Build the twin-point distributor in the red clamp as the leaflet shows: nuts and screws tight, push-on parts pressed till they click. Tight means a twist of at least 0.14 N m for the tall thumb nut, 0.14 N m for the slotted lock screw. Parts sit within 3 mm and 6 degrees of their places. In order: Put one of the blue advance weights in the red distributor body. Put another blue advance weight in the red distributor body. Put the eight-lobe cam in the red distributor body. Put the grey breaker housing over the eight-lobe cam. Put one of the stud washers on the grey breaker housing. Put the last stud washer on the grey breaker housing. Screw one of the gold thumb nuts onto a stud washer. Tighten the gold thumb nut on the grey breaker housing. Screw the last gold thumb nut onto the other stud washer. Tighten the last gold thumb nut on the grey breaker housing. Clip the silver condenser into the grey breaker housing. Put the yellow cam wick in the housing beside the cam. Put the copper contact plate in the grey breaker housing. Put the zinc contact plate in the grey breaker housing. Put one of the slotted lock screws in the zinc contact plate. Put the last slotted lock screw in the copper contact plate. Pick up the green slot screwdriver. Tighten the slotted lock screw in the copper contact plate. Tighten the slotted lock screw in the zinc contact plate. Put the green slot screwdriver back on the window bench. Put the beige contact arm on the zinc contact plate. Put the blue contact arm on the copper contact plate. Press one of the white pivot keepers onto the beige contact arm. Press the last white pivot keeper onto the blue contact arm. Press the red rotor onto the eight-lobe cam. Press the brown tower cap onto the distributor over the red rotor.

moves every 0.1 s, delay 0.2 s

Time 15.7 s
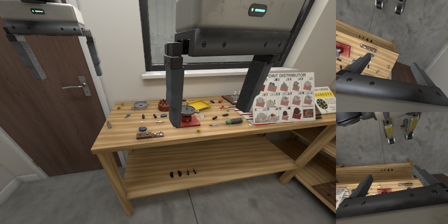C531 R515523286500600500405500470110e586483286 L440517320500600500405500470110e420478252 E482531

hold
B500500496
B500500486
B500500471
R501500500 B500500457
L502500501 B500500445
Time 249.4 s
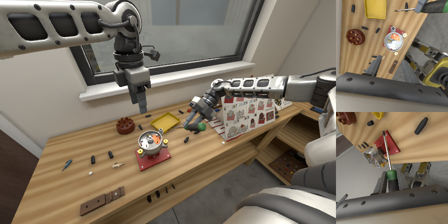C538 R519588334438565456576565490027e599530308 L475553324500600500558500418056e427504271 E473538

R493489499485512495500
R493489499485511494500
R493490499485510494500
R493490499484510494500
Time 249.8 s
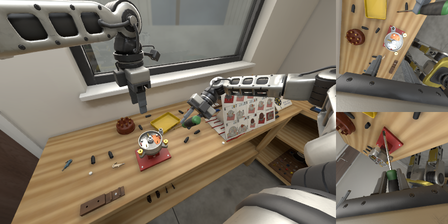C538 R516583334434560454575554463027e599529308 L475553324500600500558500418056e427504271 E473538

R493490499484510494500
R492489499484510494500
R492489499485510494500
R493489499485510494500e497495502
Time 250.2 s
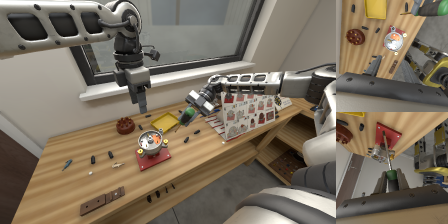C538 R513579334433555451572536441027e597528310 L475553324500600500558500418056e427504271 E473538

R493489499484510494500e497496502
R492489499484510494500e499501501
R490487499485509494500
R482476499491506496500
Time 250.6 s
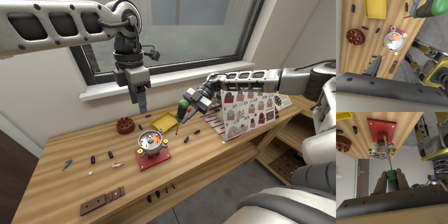C538 R509574333430550449565515425027e596526311 L475553324500600500558500418056e427504271 E473538

R471465498496503499500
R460468497499501500500
R456480497
R462495498
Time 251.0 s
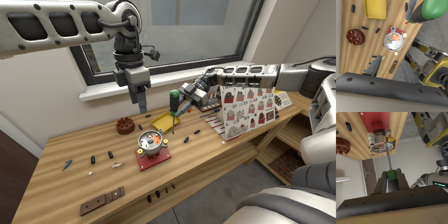C538 R502565333428547449558500418027e593524313 L475553324500600500558500418056e427504271 E473538

R473506498
R487507499
R496503500
hold
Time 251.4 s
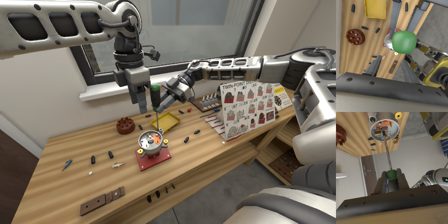C538 R486561331428547449558499418027e584522319 L475553324500600500558500418056e427504271 E473538

hold
L507500505
L514500511
L519500513
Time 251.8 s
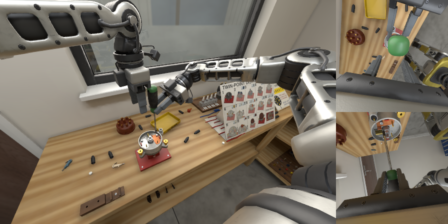C538 R485562332428546449557499418027e583522319 L476553324500600500558500418056e427504271 E473538

L519500513
L518500512
L516500511
L510501507
